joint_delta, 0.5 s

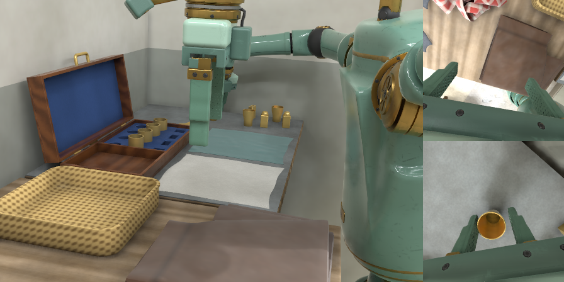R joints 111 80 -104 81 -124 86 -157, 516 -610 39, 17 -18 -97, -71 -70 1, 47. L joints 20 129 7 115 162 -101 55, 396 385 259, 0 0 -100, 0 -100 0, 110. Torso joints 202. Base. Camera 317 954 411, 12 -95 -29, -99 -14 5

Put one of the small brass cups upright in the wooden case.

R500499500498500501498494 B500500500
